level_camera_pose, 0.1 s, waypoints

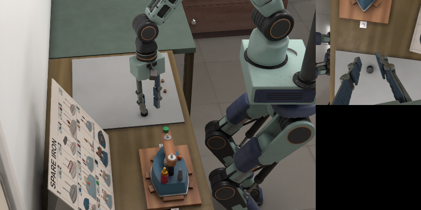R -21 1097 1238, 4 100 -7, -87 0 -50, 39. Base. Camera 1988, 0 66 75, 100 -1 0
R495774560504600493413500450039 B500500500

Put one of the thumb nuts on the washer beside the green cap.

R491783572501600499414500449039
